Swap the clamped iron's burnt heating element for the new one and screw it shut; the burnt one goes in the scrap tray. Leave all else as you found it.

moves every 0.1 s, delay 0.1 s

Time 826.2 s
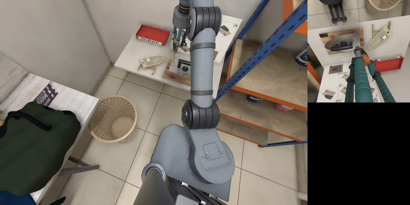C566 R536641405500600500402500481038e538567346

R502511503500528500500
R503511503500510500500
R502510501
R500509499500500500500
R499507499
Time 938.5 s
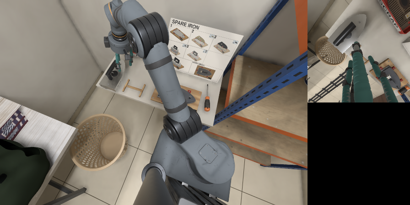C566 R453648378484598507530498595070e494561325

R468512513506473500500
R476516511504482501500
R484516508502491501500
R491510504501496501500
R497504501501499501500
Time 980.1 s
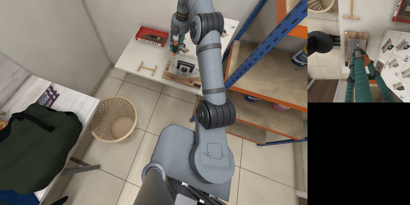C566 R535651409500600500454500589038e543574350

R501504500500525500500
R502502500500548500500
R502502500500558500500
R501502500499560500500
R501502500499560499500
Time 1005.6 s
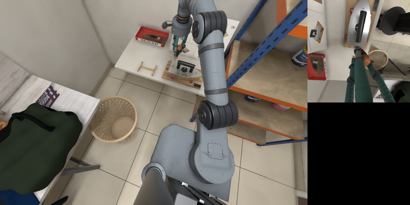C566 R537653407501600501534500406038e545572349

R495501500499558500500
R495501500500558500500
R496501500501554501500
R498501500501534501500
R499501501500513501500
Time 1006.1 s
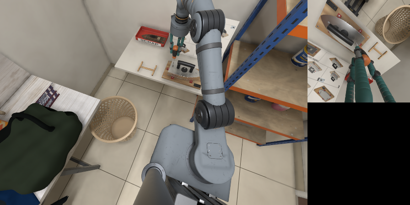C566 R535653407501600500439501421038e542571349

hold
hold
hold
R498501501500514501500
R498501502500527501500
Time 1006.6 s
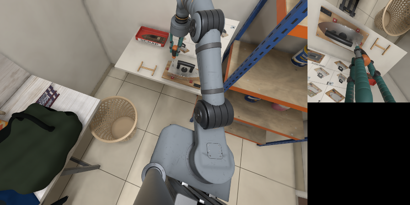C566 R535653407501600500436501424038e542571349

R497501502500532501500
R497501502501530500500
R498501501501520500500
hold
hold
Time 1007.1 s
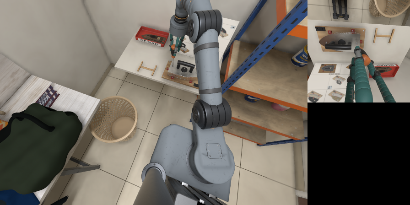C566 R534653407501600500408501461038e541572350

R499501501500501501500
hold
hold
hold
hold
hold
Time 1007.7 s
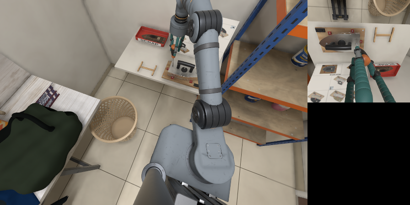C566 R534653408501600500408501461038e541572350

R499495501500497501500
R499487501500492501500
R500477500501485500500
R502471499500477500500
R503469498500464500500
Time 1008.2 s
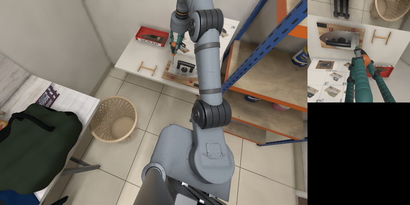C566 R534646407501600500415501447038e541571349

R505472498500453500500
R509474497500448500500
R513476496499447500500
R517481495499446500500
R520487494499447500500
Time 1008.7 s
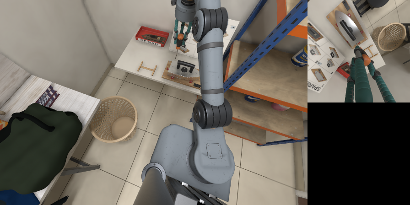C566 R539631406500600501489501401038e543569348

R523492493499447500500
R525495493499447501500
R525497494500447501500
R524500494500447500500
R522500494500446500500
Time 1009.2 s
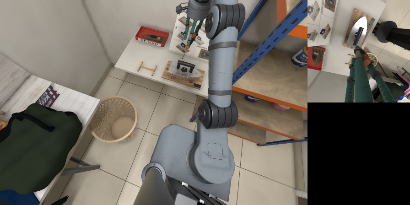C566 R553628402500600500583500444038e554564344

R521500495499447500500
R522500495499447500500
R521500495500447500500
R521500494500447500500
R521500494500447500500
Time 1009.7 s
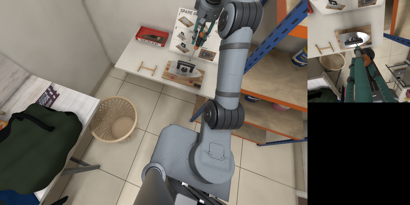C566 R563628399500600500595499530038e560562341

R520503494499447500500
R519507493499447500500
R516512494500447500500
R514517494500447500500
R509522495500447500500
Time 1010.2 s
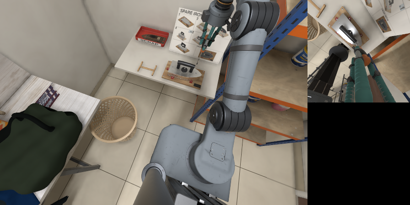C566 R574633396501600500517500599038e569560337

R504525497499450501500e509506498
R500524498500460500500e506507500
R500519499500471500500
R499510499500484500500
hold
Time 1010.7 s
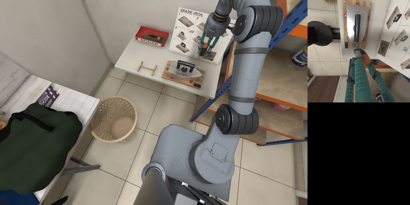C566 R575644395500600500454500589038e572562337

R499500500
hold
hold
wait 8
R503509498
R506517496
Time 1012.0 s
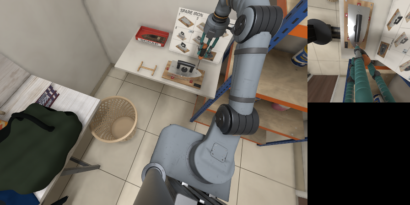C566 R575645395501600500453500588038e572562337

R504516497
R501511499
R498508500
R499506500500504500500
R502504501500523500500
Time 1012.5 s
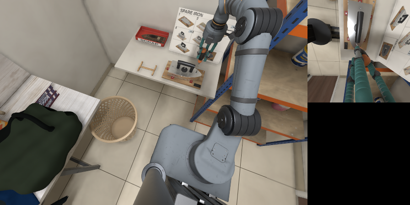C566 R576651394501600500454500589038e573563337

R504504501500544500500
R504504500500554500500
R503504500500556500500
R503504499499556500500
R503503498499556500500
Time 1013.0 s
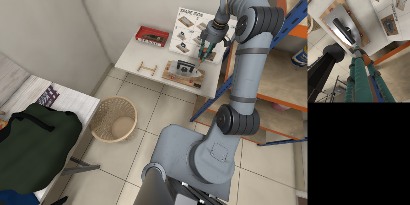C566 R577651395500600501545499589038e573562338

R502503497499556500500
R501503496499556500500
R501503496499556500500
R500503496499556501500
R499503496499556501500
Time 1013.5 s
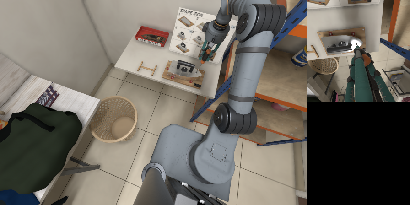C566 R578651393501600501598499517038e573561337

R498503496499557501500
R497503496499557501500e501499499
R497503497499556501500
R497504497499556501500
R496504497500556501500
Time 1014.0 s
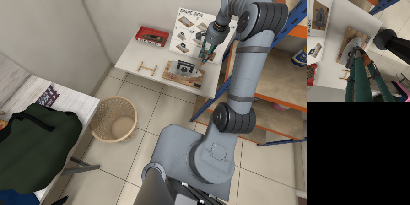C566 R578652392501600501556500417038e572559336

R495503498500556500500
R495503499499556501500
R495503500499556502500
R495503501500556501500
R495503501501556501500
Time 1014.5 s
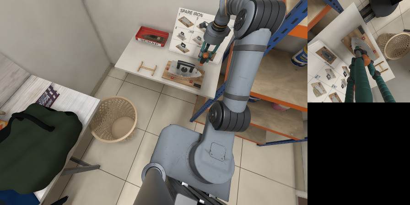C566 R576652391502600500457500410038e569558337

R496503502501556501500
R497503503501556501500
R497503504500553501500
R498503503500533501500
R499503502501512500500
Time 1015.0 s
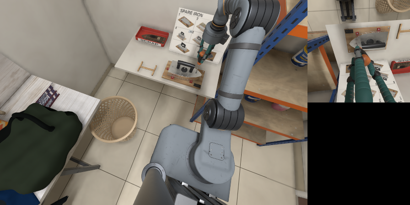C566 R575652392501600499403500478038e567558338

hold
hold
hold
R501496502
R501490501501496501500
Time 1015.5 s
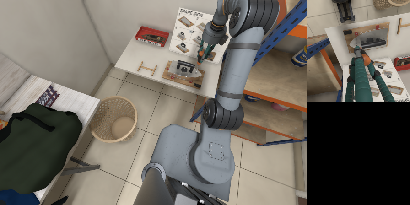C566 R575651392501600500402501479038e566558337

R501490499500475501500
R502494497500453500500
R502498498500443500500
R502498499500441500500
R502498499500440501500
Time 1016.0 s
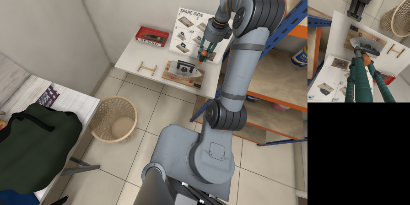C566 R576648391501600500447501415038e568557335

R503498499500440501500
R503498500500440500500
R503498502500440500500
R502498502499440500500
R503498502499440500500
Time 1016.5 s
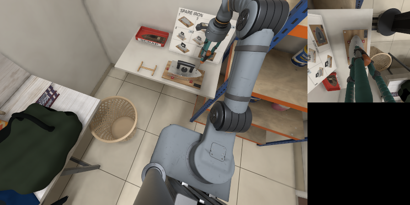C566 R577647392501600500553500415038e571558335

R502498503500440501500
R501498503500440501500
R500498504500440500500
R500498504500440500500
R498499503499440500500
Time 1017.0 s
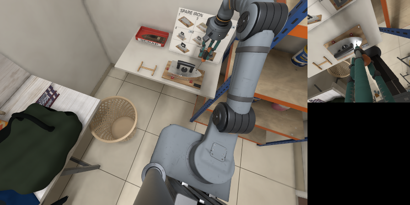C566 R578646393500600500599500512038e572560336

R498498503500440500500
R498498503500440500500
R498498502500440500500
R497498502500440500500
R496498501499440500500
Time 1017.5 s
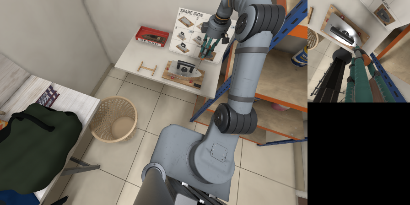C566 R577645395501600501543499590038e572561337

R496498500499440500500
R496498500500444501500
R498499500500465500500
R499499500500488500500
hold
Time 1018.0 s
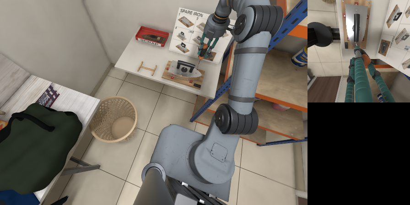C566 R575645395500600500458500591038e571562337

R500500500
hold
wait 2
R502510499e505505499
R504518498
R504516498
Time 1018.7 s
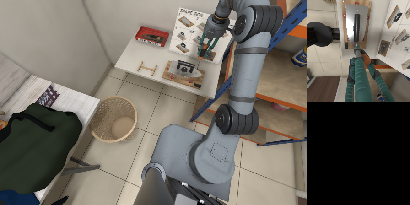C566 R575646395501600500458500591038e573562337

R501509500
R498506500
R499506500500504500500
R502504500500525500500
R505503501500547500500
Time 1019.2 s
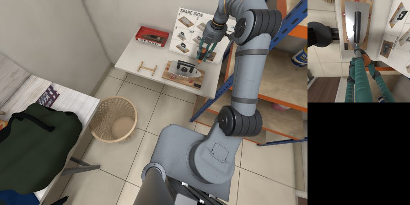C566 R576652395500600500460500592038e574564338

R505503500500558499500
R505503499499560499500
R504503498499560499500
R504503497499561500500
R503503496499561500500
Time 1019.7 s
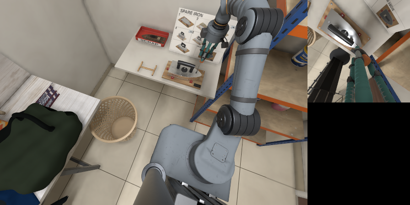C566 R578652395500600501556499583038e574563338

R502503495499561500500
R500503495499560500500
R498503495499560500500
R497503496500561501500
R496503497500561501500
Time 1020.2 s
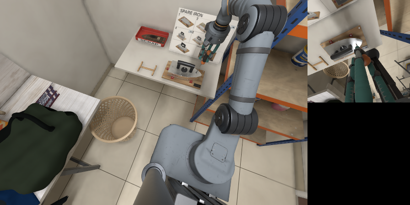C566 R579652393501600501597499474038e573560336

R496503498500561501500
R496504499499560501500e499501501
R496504500500560501500e499501501
R496504500500561501500e498500501
R496504501500561501500
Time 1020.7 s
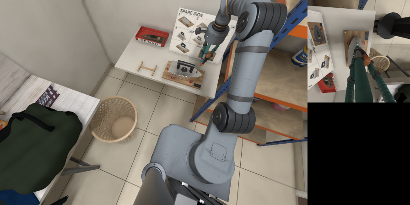C566 R578652392501600500530500404038e572559336

R497504502500560501500
R497504502501560500500
R498504502501561500500
R498504503501561500500
R499503503501556500500
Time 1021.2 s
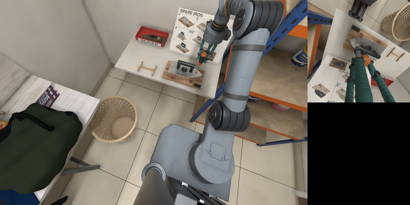C566 R576652392501600500427500432038e569559338

R500497503501535500500
R500491502501509500500
R501490500500478500500
R501494498500453500500
R501498499500442501500
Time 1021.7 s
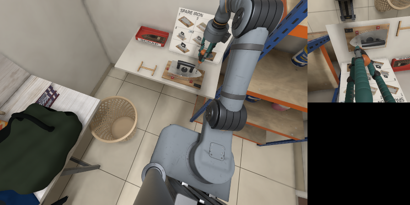C566 R576649392501600500410501456038e569558336

R501499500500441501500
R501498500499441501500
R501498500500440500500
R501498500500440500500
R501498500500440500500
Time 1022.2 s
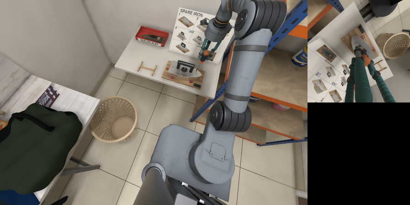C566 R576648392500600500489500401038e570558336

R501498501499440501500
R501498502499440501500
R501498502500440501500
R500498502500440500500
R500498501500440500500
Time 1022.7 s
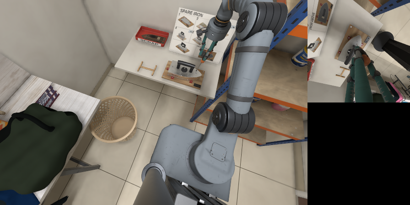C566 R577647393500600500585500447038e572559336

R499498502500440500500
R499498502500440501500
R499498502499440500500
R498498502500440500500
R498498502500440500500
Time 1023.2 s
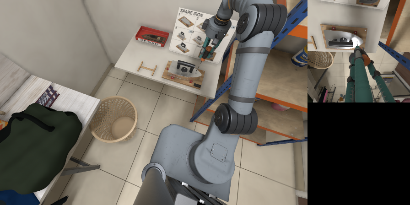C566 R576646394500600500578500563038e572561336

R499498501500440500500
R498498500499440500500
R498498500499440500500
R498498500500444500500
R499499500500465500500
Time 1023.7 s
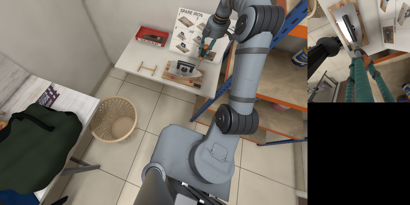C566 R576645394501600500488500599038e572561336

hold
hold
R499500500500500501500
hold
R500500500500500500500
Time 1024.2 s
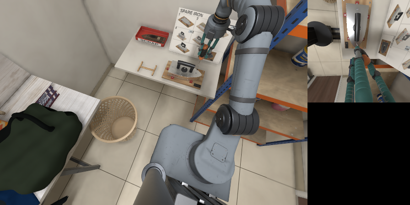C566 R575645394500600500458500591038e572561336

hold
hold
R500499500
R501504499e503503499
R504514497e506505499
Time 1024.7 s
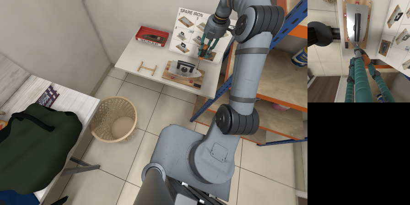C566 R575645394500600500458500591038e572561336

R504517497
R502512499
R499507500
R499506500
R501505500500514500500
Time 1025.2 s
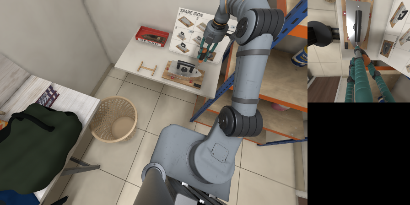C566 R576651393500600500458500591038e574564336

R503503501500537500500
R503503501500554500500
R503503501500560499500
R503503500500560499500
R503503499500560500500
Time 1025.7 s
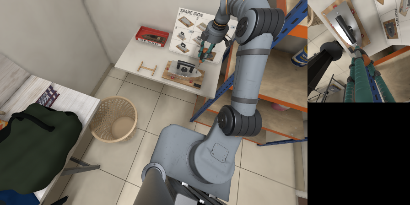C566 R577652394500600500526499597038e574563337

R503503498499561500500
R502503498499561500500
R501503497499561500500
R500503497500560500500
R500503497500560500500e501500499
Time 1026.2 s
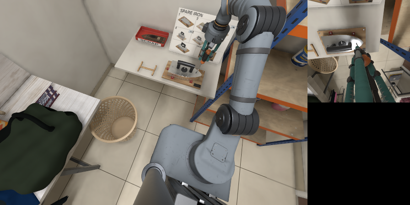C566 R579652393501600501600499507038e573561336

R499503497499561500500
R499503497500561501500
R498503498500561501500
R497503498500560500500
R497503499500560500500
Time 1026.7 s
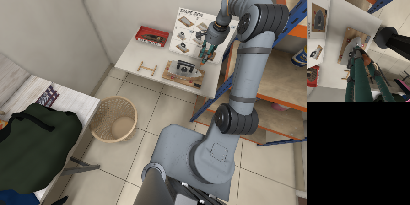C566 R578652392501600500559500419038e573560336

R497503500500561500500
R497503501500561501500
R497503501500560500500
R497503501501560500500
R497503502501561500500
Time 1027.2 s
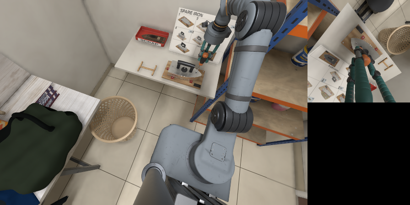C566 R577652391500600500453500412038e571559337

R498503503500561500500
R499500503500547500500
R499493502500523500500
R500490500501493500500
R501492499500464500500
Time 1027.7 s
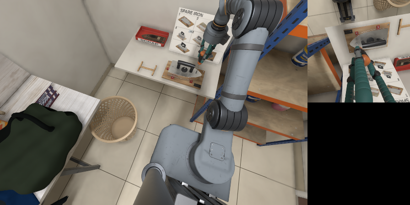C566 R576651392500600500402500479038e569558337

R501496498500446500500
R502498499500441501500e508501497
R502499499500440501500
R503498500500440500500
R502498501500440500500
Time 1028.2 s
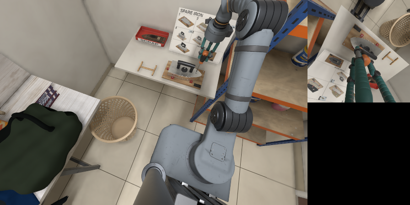C566 R576648391500600500467500406038e571558335

R501498501499440500500
R501498501499440501500
R502498502500440501500
R502499502500440501500
R500498503500440500500
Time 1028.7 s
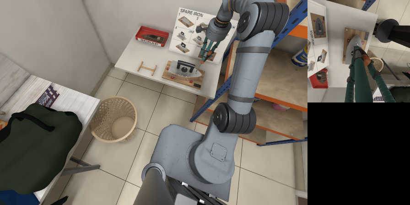C566 R577647392500600500571500430038e573559335

R500498503500440500500
R499498503500440500500
R499498503500440500500
R499498503500440500500
R498499502499440500500
